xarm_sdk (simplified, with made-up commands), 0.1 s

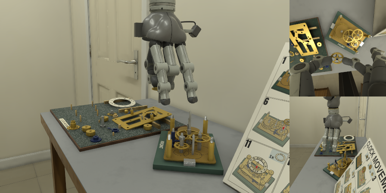R 570 62 154, -1 -1 -100, -16 -99 1, 27, tips 0 -27 158, 30 105 172, 0 22 160, -30 103 172. Base. Camera 267 -438 267, 45 86 -22, 89 -46 1
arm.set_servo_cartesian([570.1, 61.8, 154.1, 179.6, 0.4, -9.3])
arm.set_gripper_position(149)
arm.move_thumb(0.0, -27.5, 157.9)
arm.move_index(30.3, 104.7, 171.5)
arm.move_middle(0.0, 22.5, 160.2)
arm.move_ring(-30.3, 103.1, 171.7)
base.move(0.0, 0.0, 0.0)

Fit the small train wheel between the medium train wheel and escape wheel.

arm.set_servo_cartesian([579.5, 11.7, 162.0, 179.6, -0.1, -8.8])
arm.set_gripper_position(67)
arm.move_thumb(0.0, -24.6, 156.8)
arm.move_index(30.3, 104.4, 171.7)
arm.move_middle(0.0, 18.1, 158.8)
arm.move_ring(-30.3, 103.2, 171.7)
